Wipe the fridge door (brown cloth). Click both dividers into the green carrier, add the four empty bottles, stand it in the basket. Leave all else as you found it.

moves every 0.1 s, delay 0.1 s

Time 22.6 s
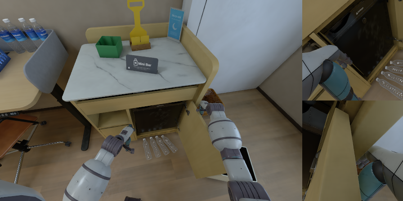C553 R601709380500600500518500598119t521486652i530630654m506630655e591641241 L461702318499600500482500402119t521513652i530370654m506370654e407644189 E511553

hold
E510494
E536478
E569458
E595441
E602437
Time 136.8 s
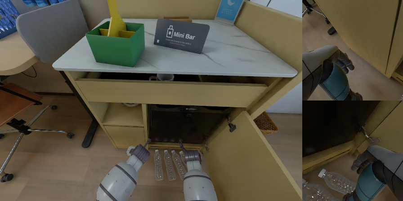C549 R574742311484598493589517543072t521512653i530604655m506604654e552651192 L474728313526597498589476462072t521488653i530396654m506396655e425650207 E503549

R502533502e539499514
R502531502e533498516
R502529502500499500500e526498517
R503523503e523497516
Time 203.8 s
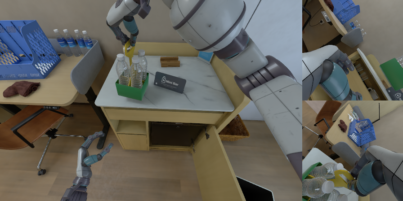C549 R479545369511590541403500526000t521547653i530564655m506566654e591557323 L440642307567500574574500433066t522486653i530399654m506399655e423625138 E503549

R564467483
R566471489499502499500
R569475494499503499500
R571477496
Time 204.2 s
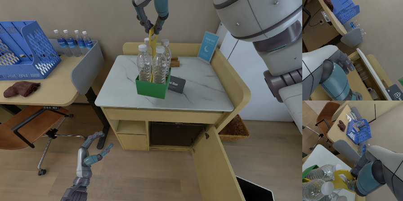C549 R504531362511590541404499528000t521547653i530564655m506566654e608552316 L440642307567500574574500433066t522486653i530399654m506399655e423625138 E503549

R572480499499502499500
R572482501499502499500
R572485503499503499500
R572486504t505529488
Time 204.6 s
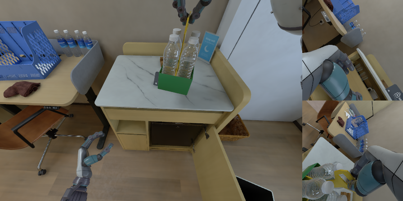C549 R532523361513591540405500531000t521547653i530564655m506566654e626551305 L439642307568500574574500432066t522486653i530399654m506399655e422625138 E503549

R573487506500502500500
R573488507500502500500e533496466
R573491508
R572491508500502499500
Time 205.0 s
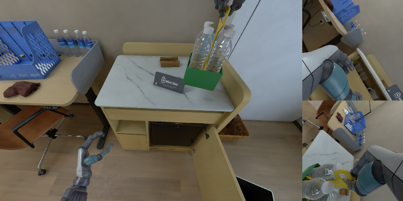C549 R561519364513591540406499533000t521547653i530564655m506566654e640550291 L439642307567500574574500433066t522486653i530399654m506399655e422624138 E503549

R571492509
R571493510500502499500
R572496510
R572498511
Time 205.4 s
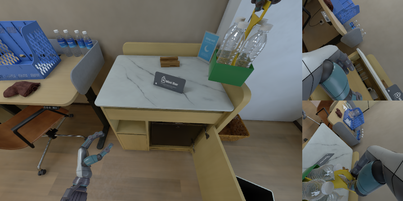C549 R591516368514591539406499535000t521547653i530564655m506566654e649549280 L439642307567500574574500433066t522486653i530399654m506399655e422624138 E503549

R572500512500501499500
R571502513e509493486
R571506514e508493487
R569511514
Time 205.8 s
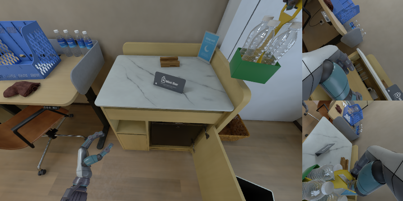C549 R620516373514591539406499535000t521547653i530564655m506566654e654548274 L439642307567500574574500433066t522486653i530399654m506399655e422624138 E503549

R567519515
R564527517500501498500
R556539517
R546550517
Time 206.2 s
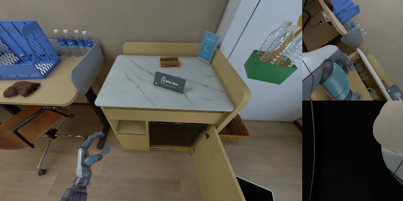C549 R648523379514591539407499535000t521547653i530564655m506566654e655546271 L439642307567500574574500433066t522486653i530399654m506399655e422624138 E503549

R535559516500502499500
R525565515500503499500e504521488
R515569513500503499500e504525485
R509570511500503499500e503526485
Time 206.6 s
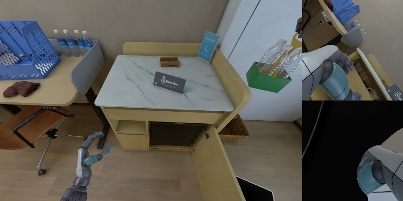C549 R663546385515591538407500537000t521547653i530564655m506566654e656553268 L439642307567500574574500433066t522486653i530399654m506399655e422624138 E503549

R505571511500503499500e501528486
R503571511500503499500e500527487
R501572510500504499500e499527488
R500572509500504500500e497527490
